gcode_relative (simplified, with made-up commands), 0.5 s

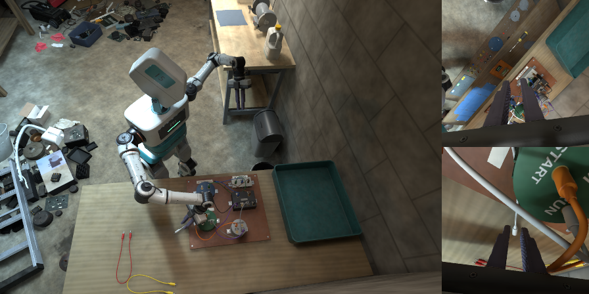R 504 -326 52, -19 -51 -84, 93 -37 1, 20. L 353 365 320, 45 -36 -82, 89 18 41, 20. Base. Camera 790 -489 1411, -28 44 -86, 79 62 6

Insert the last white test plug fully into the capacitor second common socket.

T1 G91 G1 X-11.3 Y-30.3 Z-16.9 A1.6 B-0.1 C2.3 S26.1
